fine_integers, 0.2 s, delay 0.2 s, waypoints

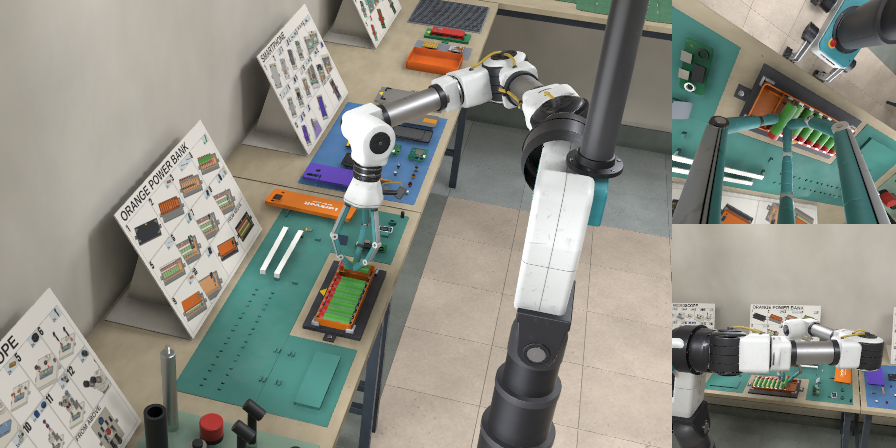R 402 -248 52, 1 19 -98, 0 98 19, 10, tips 0 -15 197, 3 9 195, -4 9 195. Base. Camera 65 1356 1227, 20 -81 -55, -96 -27 6
40208,-24829,5182,-19,31203,2925,980,0,-1501,19695,317,879,19513,-388,871,19514,0,0,0

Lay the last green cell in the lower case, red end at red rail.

40276,-24840,5031,-16,31204,2905,5443,0,2422,17825,-3363,-1956,16905,3296,-1952,16992,52,-8,-5
